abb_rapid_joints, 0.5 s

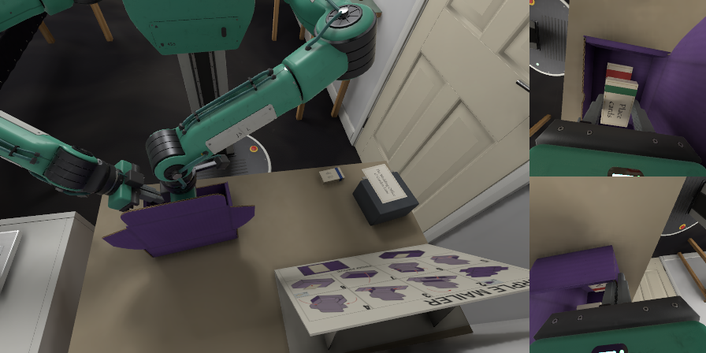R joints 83 55 -111 110 105 -40 -52, 503 -168 54, -2 58 -81, -100 -4 0, 3. L joints 92 4 -110 82 95 -70 -11, 569 -80 88, -1 0 -100, 100 3 -1, 49. Torso joints 655. Base. Camera 887 5 670, -53 16 -83, 22 98 4
T_ROB_R: MoveAbsJ [82.7,54.9,-110.8,110.2,105.4,-39.6,-51.7], vmax, fine, tool0;
T_ROB_R: g_MoveTo 2.7;
T_ROB_L: MoveAbsJ [92.0,3.7,-110.4,82.2,95.2,-70.4,-11.0], vmax, fine, tool0;
T_ROB_L: g_MoveTo 49.4;
Set_torso [655.4];
Set_base [0.0,0.0,0.0];

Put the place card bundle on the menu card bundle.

T_ROB_R: MoveAbsJ [82.5,54.8,-110.9,110.0,105.3,-39.4,-51.8], vmax, fine, tool0;
T_ROB_R: g_MoveTo 0.3;
T_ROB_L: MoveAbsJ [86.7,0.8,-112.9,77.4,91.9,-66.8,-11.5], vmax, fine, tool0;
T_ROB_L: g_MoveTo 45.6;
Set_torso [658.2];
Set_base [0.0,-0.1,0.0];
